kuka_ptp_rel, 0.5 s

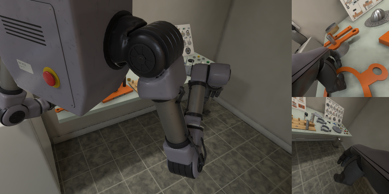R joints 0 20 130 20 -90 10, 445 -313 993, 0 3 -100, 100 8 1, 31, tips 15 24 124, 22 69 125, 5 70 126, -11 40 66, -27 38 59. L joints -24 11 104 -27 -70 80, 295 422 777, 0 0 -100, -39 -92 0, 11, tips 16 -28 108, 22 -64 109, 5 -44 74, -11 -40 66, -27 -37 60. Torso joints 598. Base. Camera -289 -374 1479, 73 36 -58, 48 -87 6

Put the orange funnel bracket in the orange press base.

R: PTP_REL {A1 -0.05, A2 0.10, A3 0.03, A4 0.05, A5 0.03, A6 0.06}
R: GRIP(30.9)
L: PTP_REL {A1 -0.03, A2 -0.05, A3 0.01, A4 -0.03, A5 0.01, A6 0.00}
L: GRIP(1.6)
L: SET_thumb({thumb_x 0.0, thumb_y -3.5, thumb_z -0.1})
L: SET_index({index_x -0.6, index_y 7.4, index_z 0.5})
